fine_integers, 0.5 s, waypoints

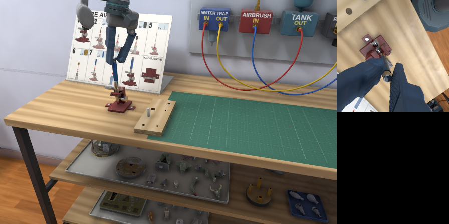R 629 41 175, -16 12 -98, -80 57 20, 15. Camera 71 -469 417, 76 42 -50, 49 -87 1
62851,4098,17521,13861,-27080,-2703,1512

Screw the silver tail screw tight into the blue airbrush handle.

62093,3793,17432,13851,-27102,-2647,1512
